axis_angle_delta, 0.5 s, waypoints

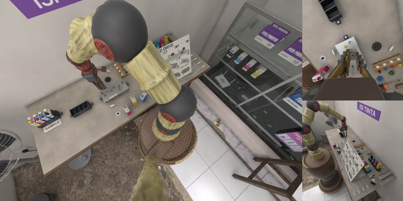R 533 79 978, 1 -1 -100, 82 -57 1, 17. Base. Camera 4 129 1650, 28 -28 -92, -73 -69 -1

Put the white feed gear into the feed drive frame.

position: -0.2 0.2 -1.6; rotation: 0.51 0.67 0.54 0.8; gripper: 0.0
base: 0.0 0.0 0.0
